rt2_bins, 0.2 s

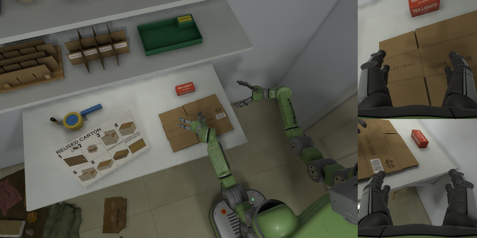R 744 -125 96, 54 67 -51, 84 -45 30, 126, tips 18 -74 147, 18 74 147, -18 74 147, -18 -74 147. L 679 215 85, 69 2 -72, -18 -96 -21, 126, tips 18 74 147, 18 -74 147, -18 -74 147, -18 73 147. Base. Camera 187 501 1335, 39 -16 -91, -35 -93 1

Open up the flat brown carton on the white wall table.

0 128 128 127 128 128 128 0 128 128 128 128 128 128 128 128 128 128 128 128 130 165 136 153 131 94 0 128 128 128 128 128 128 128 128 128 128 128 128 128 128 128
